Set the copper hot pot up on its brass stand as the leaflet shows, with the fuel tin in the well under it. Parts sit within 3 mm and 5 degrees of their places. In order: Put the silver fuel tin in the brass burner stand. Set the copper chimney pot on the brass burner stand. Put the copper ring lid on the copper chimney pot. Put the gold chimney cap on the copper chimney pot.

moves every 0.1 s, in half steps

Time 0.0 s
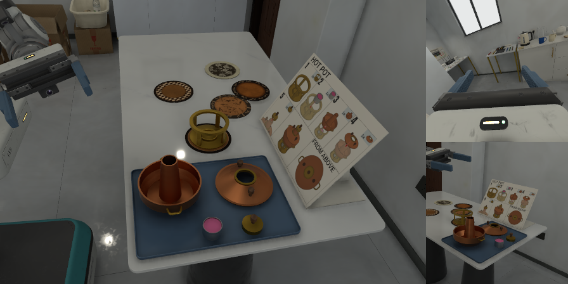C541 R443584367551508414415522452110e348514432

R500500500500500500460
R507508501506504498460
R521520504513508495460
R542538507525516488465
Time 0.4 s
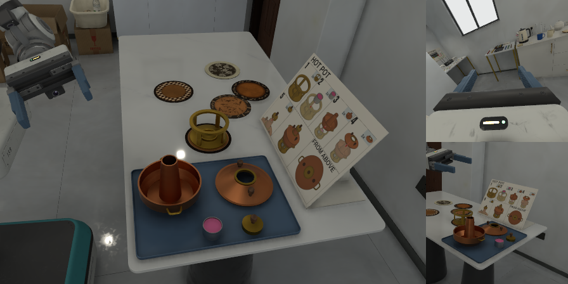C541 R446586367548512413414527456090e351514431

R561560512538524482500
R575574515549530478500
R583582518555534475500
R584584520557534475500
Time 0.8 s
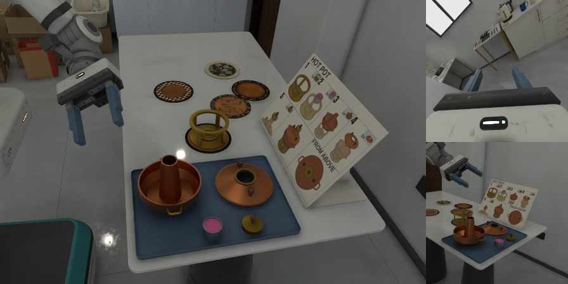C541 R461601370532535412414550489068e370517429

R584586522555534475500
R583586522555534475500
R583586522554534474500
R583588522556534473500
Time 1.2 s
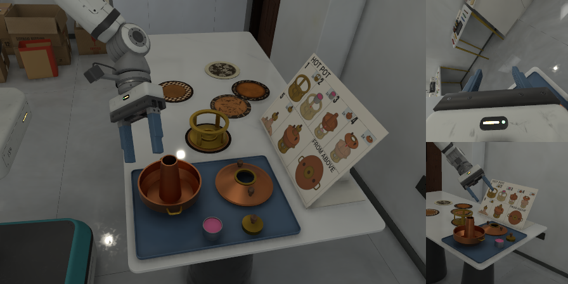C541 R478619375520562424427561531068e390525428

R581588523557534475500
R582590525557534475500
R580590526556534473500
R578592527556534473500
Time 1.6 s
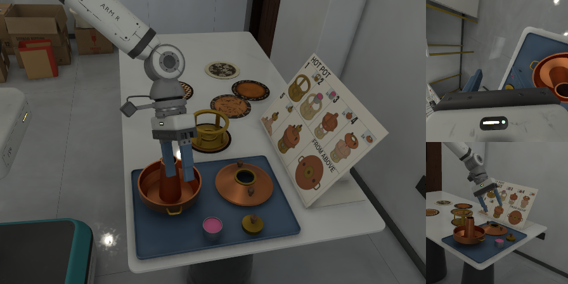C541 R494637380517584449450552569068e406535423

R577592525554534474500
R573596524554534474500
R570598523556532473500
R560598521556532473500
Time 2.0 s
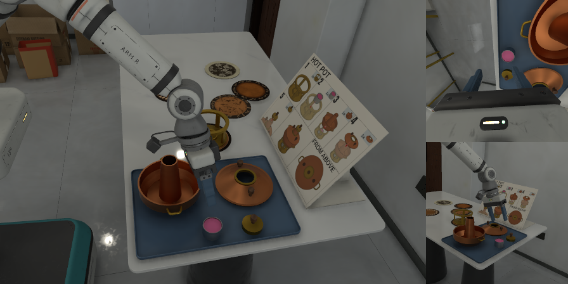C541 R509657385525594478478527594068e418547416

R549598519553530476500
R534586514544526480500
R518564508533520485500
R506536504520512490500
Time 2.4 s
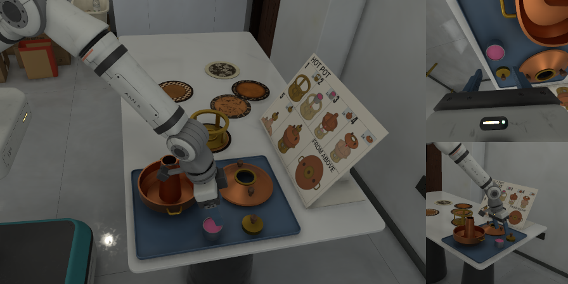C541 R516673388534594499497502600068e425558409

R498514501509504494500
R498502501
hold
hold
R495510498
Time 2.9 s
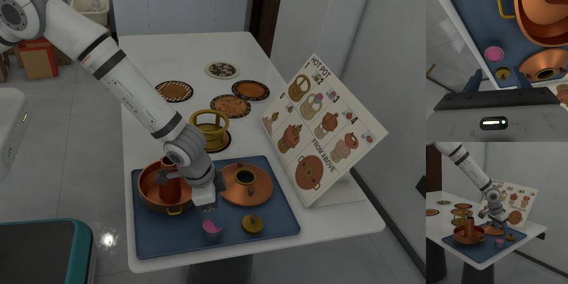C541 R515674388536593501498500600068e426559408

R492522497
R489540494
R491550495
R494554496499500503500
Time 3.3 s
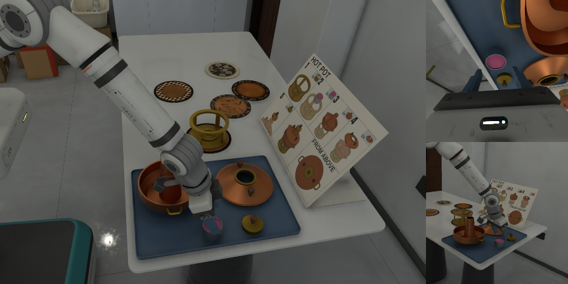C541 R514681387536593501498500600068e427562407

R497548499
R500536500500500500500
R500526500
R500512500
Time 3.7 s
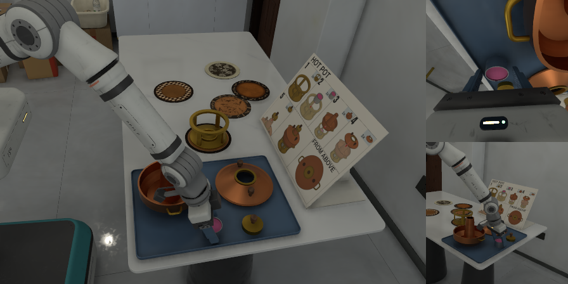C541 R513689387535594501498500600068e430567406

hold
hold
R500500500500500500460
R500500500500500500460
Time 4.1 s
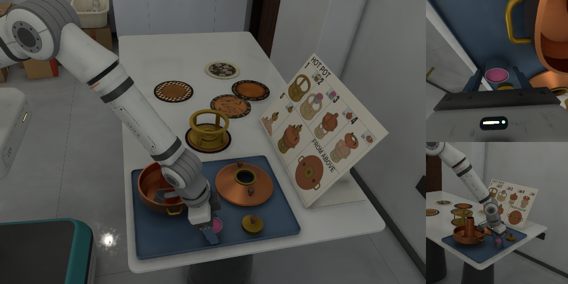C541 R513689387535594501498500600068e430568406

R500500500500500500460
R500498500500500500460
R500500500500500500460
R500500500500500500490
R500500500500500500490
R500500500500500500490
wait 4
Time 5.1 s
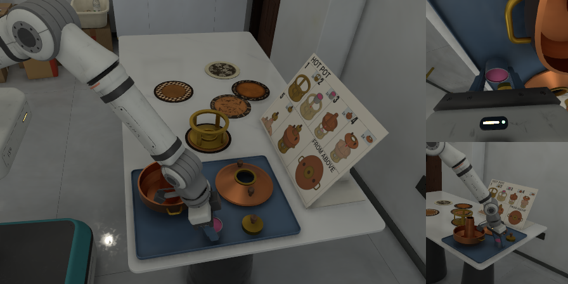C541 R514689387535594501498500600049e430568406

R500482500
R499462503
R498438512
R498428527
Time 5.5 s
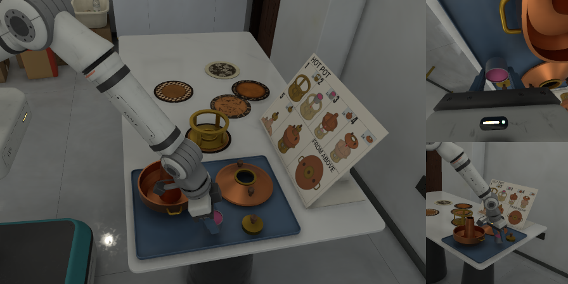C541 R513681388535594501498500600049e428563407

R498426553
R497432577
R494444597
R496456606
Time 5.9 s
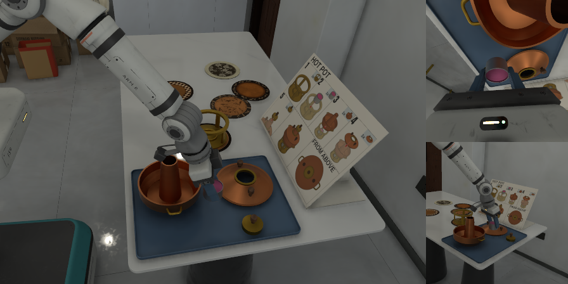C541 R513668404535594500498500600049e423553416

R496468612
R495476614
R496482616
R496486616
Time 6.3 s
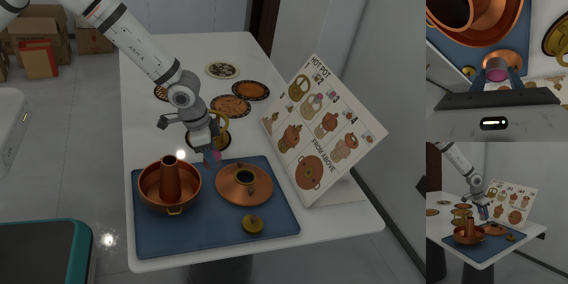C541 R512664428535594500498500600049e421548428

R497490616
R496494616
R494500617
R496502616
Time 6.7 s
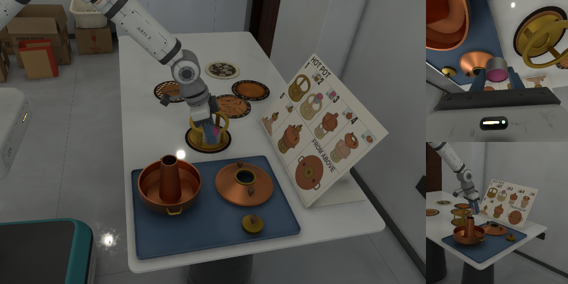C541 R511663448535594500498500600049e420547440

R496506616
R496508616
R496510612
R496514601
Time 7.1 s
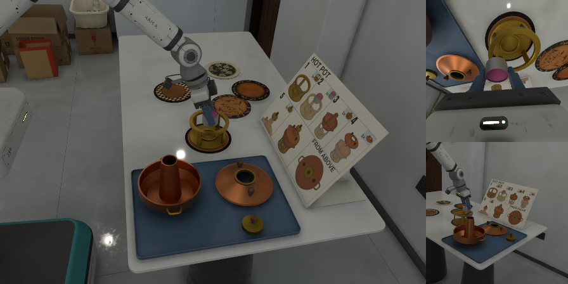C541 R510665474535594500498501600049e420550452

R496516575
R498516548
R498510522
hold
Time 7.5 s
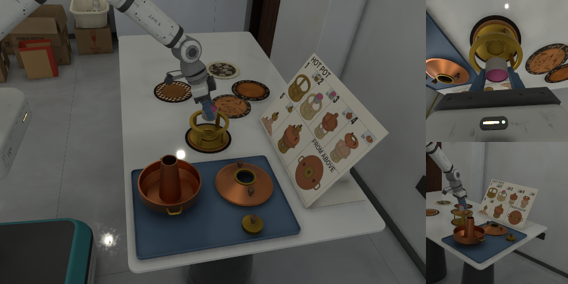C541 R510668483535594500498500600049e421554459

hold
hold
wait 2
R500510500
R500524500
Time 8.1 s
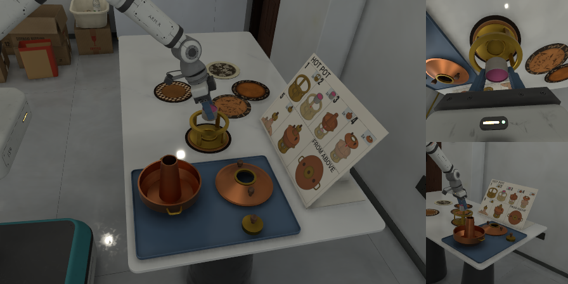C541 R510668483535594501498500600049e421554459

R502544499501500502500
R501558497
R501562497501500502500
R498558501
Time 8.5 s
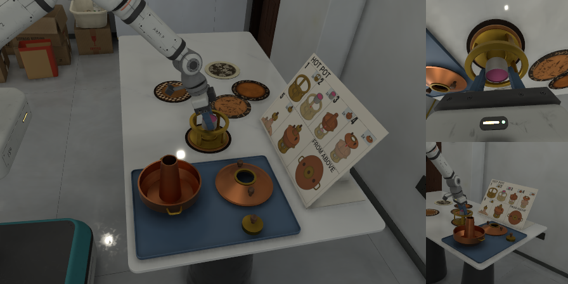C541 R510679483534594501498500600049e425560460

R498544501
R498530501
R500520500
R500516500
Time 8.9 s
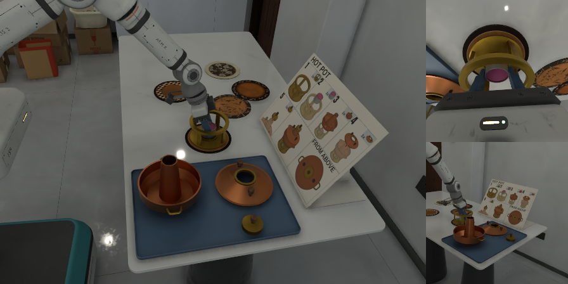C541 R510686483534594501498500600049e428565461

R500510500
R500504500
hold
hold
R500500500500500500510
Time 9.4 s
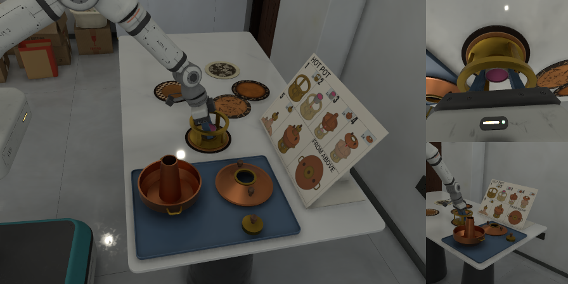C541 R510688483534594501498500600049e428565461

R500500500500500500508
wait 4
R500500500
hold
hold
